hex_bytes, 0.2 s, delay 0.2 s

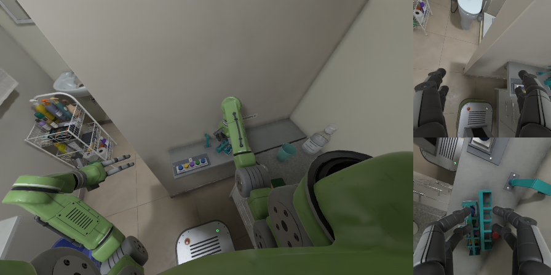R 105 636 456, 0 100 -1, -66 0 75, 38, tips 18 -27 147, 18 27 147, -18 27 147, -18 -27 147. L -391 547 246, 8 80 59, 88 -34 33, 126, tips 18 74 147, 18 -74 147, -18 -74 147, -18 74 147. Base. Head -16 53. Camera 1624, 0 80 60, 100 0 0

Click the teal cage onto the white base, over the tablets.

7FB80681D800800800B2A800800800800800800800800800800800800800800800800800800000800800800800800800800800800800800800800800800800800
